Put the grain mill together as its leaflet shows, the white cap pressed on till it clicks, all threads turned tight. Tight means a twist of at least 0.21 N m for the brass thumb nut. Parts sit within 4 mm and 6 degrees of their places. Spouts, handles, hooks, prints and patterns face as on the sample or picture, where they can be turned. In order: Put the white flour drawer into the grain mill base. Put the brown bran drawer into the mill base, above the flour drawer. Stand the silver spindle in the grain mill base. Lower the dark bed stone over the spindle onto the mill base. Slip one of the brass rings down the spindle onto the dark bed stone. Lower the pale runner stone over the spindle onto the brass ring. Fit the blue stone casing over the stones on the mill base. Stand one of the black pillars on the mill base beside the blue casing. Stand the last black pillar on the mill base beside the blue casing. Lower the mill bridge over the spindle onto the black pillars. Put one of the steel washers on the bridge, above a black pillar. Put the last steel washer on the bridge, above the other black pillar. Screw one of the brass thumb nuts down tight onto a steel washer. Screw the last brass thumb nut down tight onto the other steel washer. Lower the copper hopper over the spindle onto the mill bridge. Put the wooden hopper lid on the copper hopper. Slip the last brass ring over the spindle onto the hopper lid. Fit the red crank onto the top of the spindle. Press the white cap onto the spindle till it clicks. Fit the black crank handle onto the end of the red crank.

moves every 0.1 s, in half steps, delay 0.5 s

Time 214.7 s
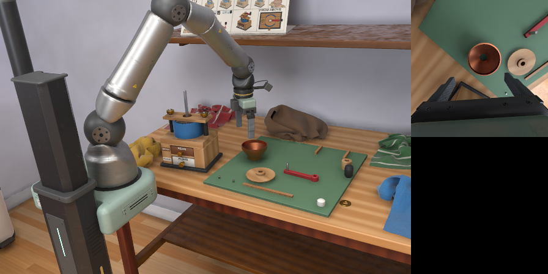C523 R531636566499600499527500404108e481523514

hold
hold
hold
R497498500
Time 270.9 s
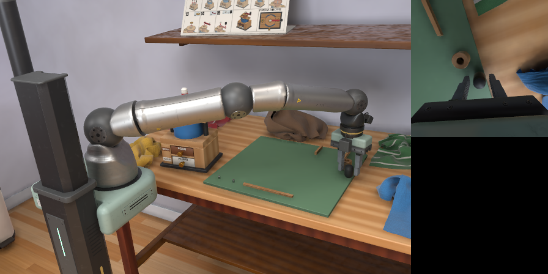C523 R606657520500600501568500427041e518584502

R469444513499502502500
R447430521
R428434531500504503500e462398458
R418430533
R418430533502502501500
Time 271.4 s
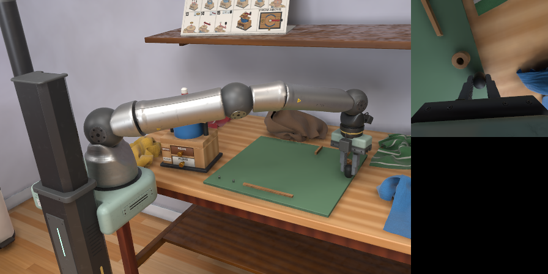C523 R605657521500600501568500427026e518584502

R418432533502502504500
R418434533502504504500
R419434535
R418432536500502503500e446432497
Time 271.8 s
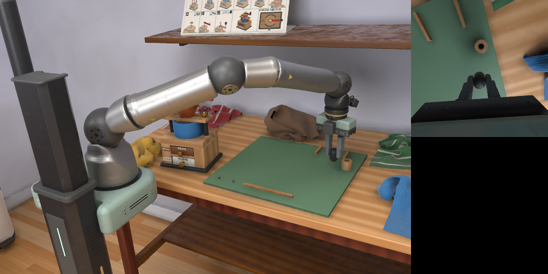C523 R592642526500600500566500425026e512564495

R418432536500504503500e444438498
R419434535
R418432533500502503500
R418432533502502504500
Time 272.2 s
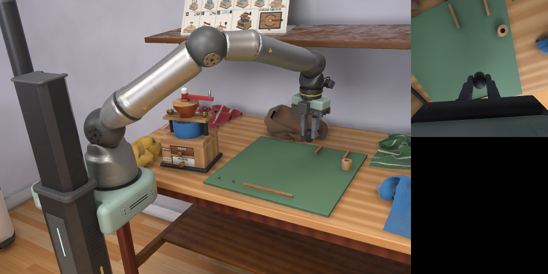C523 R575627533499600501565501424026e501544491

R418436536502504504500
R415438536e432452514
R411442538502502501500e428456515
R410446537500504503500e425458518
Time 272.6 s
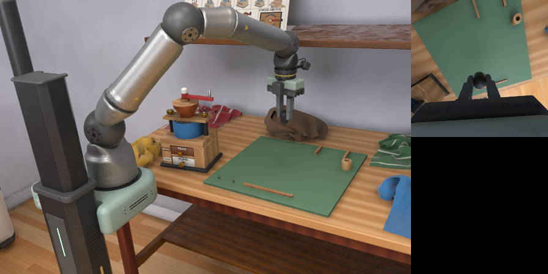C523 R556612541498600501563502423026e488529491

R408452539500504503500e423462524
R406460542
R403468542500502503500
R406476539500504503500
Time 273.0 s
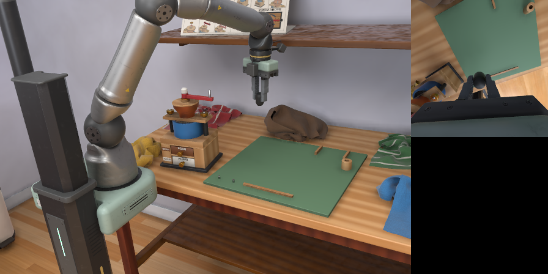C523 R538599549496600501561503421026e473517495

R421492533
R440504526502502501500
R469506513
R489502504
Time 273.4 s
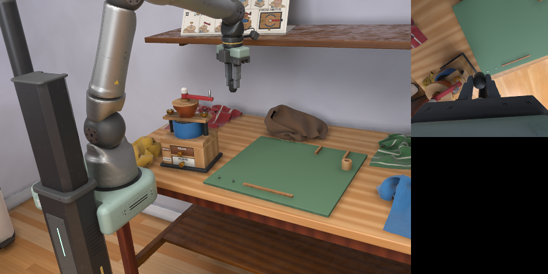C523 R517589557496600502559504420026e454508500

hold
hold
hold
hold
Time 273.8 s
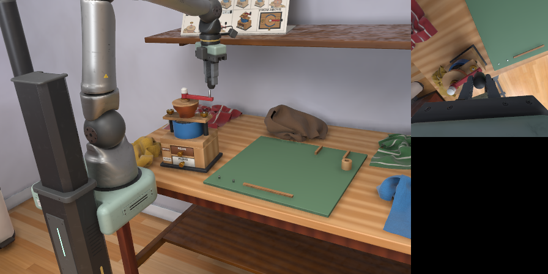C523 R502588564495600502558505418026e436504510

R502498501
hold
hold
hold
R500500500500502500500
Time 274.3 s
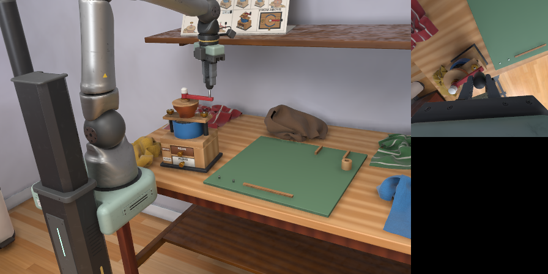C523 R501588564494600502558505418026e435504511

R498504499
R498508499500502500500
R500510500
R500512500
R500512500
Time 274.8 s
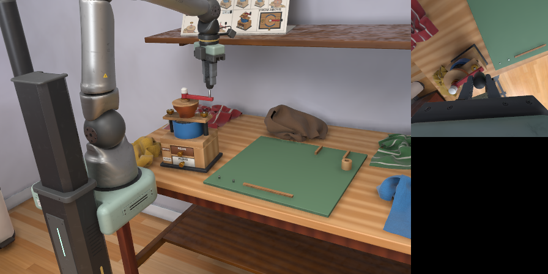C523 R501588564494600502557505418026e435504510

R500510500
R500510500
R497510500
R499512502
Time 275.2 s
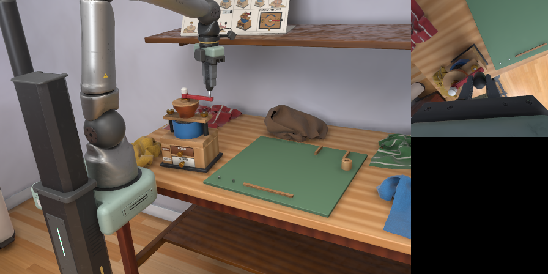C523 R501589564494600502556505418026e436504510

R500512500
R500512500
R498510499
R500508500
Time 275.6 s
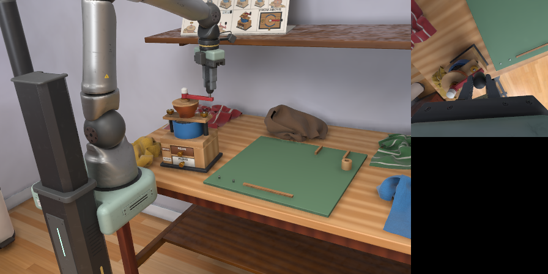C523 R501592564494600503556505418026e437504510

R500504500
hold
hold
R500500500500500500510
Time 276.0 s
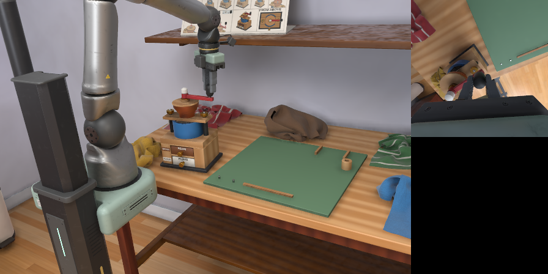C523 R501595564494600502556505418026e439504509

R500500500500500500507
hold
hold
hold
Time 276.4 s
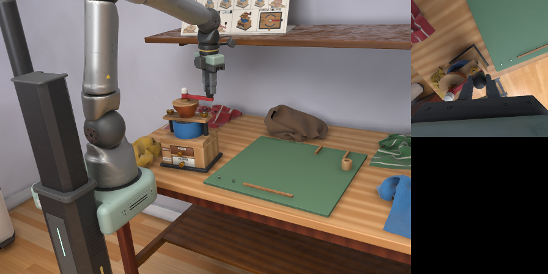C523 R501595564494600503556505418026e439504509

hold
R500472500
R502444494500500500537
R506438468
R511446439
R514460421e444502542
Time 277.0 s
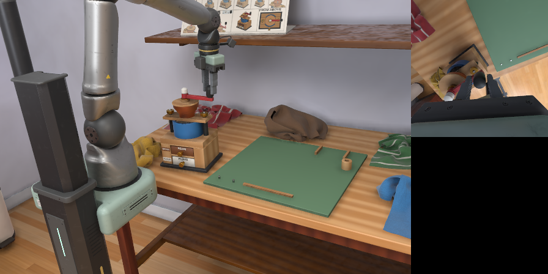C523 R501595564494600503556505418033e439504509

R516472415e463502529
R515480422e482502516
R510486441499500502500e492502506
R506494468
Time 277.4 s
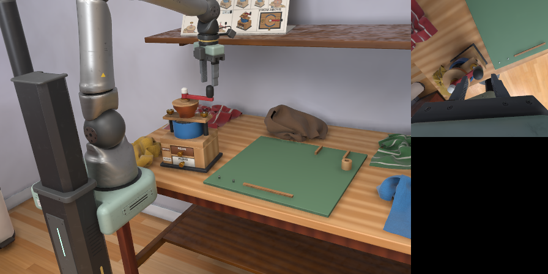C523 R501586561495600503556505418065e431503513

R502498488
hold
hold
hold
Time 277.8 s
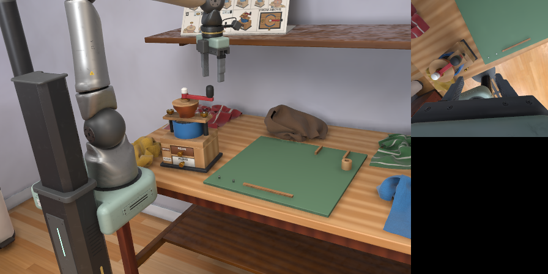C523 R504579544494600503556506418070e421504520

hold
hold
hold
hold
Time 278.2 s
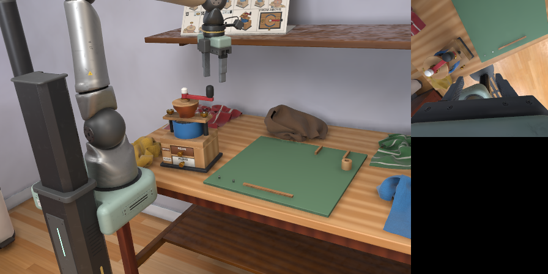C523 R505578540494600503556506418070e421504520

hold
hold
hold
hold
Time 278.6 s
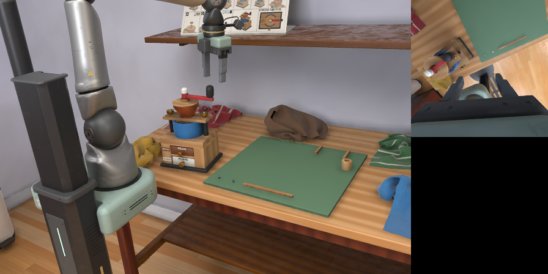C523 R505578540494600502556505418070e421504520

hold
hold
hold
hold
